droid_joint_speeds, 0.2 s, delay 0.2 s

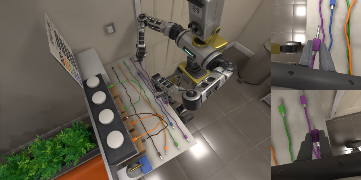R joints 101 69 -119 128 -113 99 -27, 326 -370 943, -2 -50 -87, -100 4 0, 15. L joints 97 15 -113 105 95 -99 164, 352 122 940, -7 52 -85, 96 -19 -20, 15. Torso joints 445. Base. Camera 660 432 1821, -16 -50 -85, -88 47 -12

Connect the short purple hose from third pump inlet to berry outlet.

[0.14, -0.31, 0.21, 0.00, 0.07, -0.04, -0.40, 1.00, 0.21, -0.11, 0.11, -0.07, -0.24, -0.02, -0.53, 1.00, 0.001, 0.000, 0.000, 0.00]
